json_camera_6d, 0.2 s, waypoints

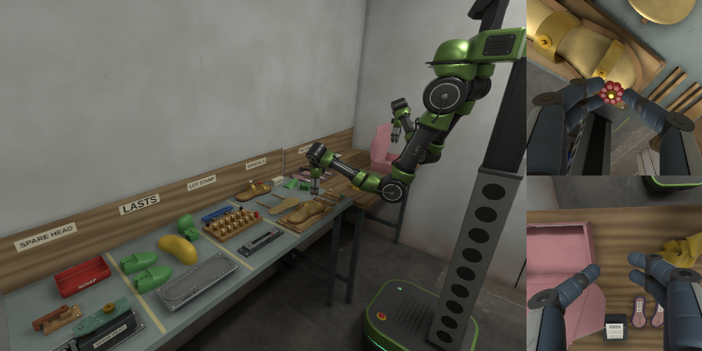R 858 -231 1688, 2 93 37, -65 29 -70, 32, tips 0 -25 145, 12 24 147, -12 24 147. L 261 79 1317, 2 92 38, 25 -37 89, 20, tips 0 17 144, 12 -20 147, -12 -19 146. Base. Camera 1504, -2 -93 -37
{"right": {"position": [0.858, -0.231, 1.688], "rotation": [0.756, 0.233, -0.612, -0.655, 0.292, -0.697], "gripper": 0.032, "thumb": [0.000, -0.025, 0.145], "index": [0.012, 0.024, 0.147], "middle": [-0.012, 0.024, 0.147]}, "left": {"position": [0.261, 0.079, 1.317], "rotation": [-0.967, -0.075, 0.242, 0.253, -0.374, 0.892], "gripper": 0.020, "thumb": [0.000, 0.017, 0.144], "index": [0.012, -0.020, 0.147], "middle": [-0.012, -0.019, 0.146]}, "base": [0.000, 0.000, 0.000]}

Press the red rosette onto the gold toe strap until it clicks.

{"right": {"position": [0.859, -0.231, 1.688], "rotation": [0.750, 0.237, -0.618, -0.661, 0.292, -0.691], "gripper": 0.032, "thumb": [0.000, -0.025, 0.145], "index": [0.012, 0.024, 0.146], "middle": [-0.012, 0.025, 0.147]}, "left": {"position": [0.249, 0.106, 1.313], "rotation": [-0.970, -0.069, 0.234, 0.243, -0.365, 0.899], "gripper": 0.005, "thumb": [0.000, -0.001, 0.137], "index": [0.012, -0.002, 0.140], "middle": [-0.012, -0.002, 0.139]}, "base": [0.000, 0.000, 0.000]}
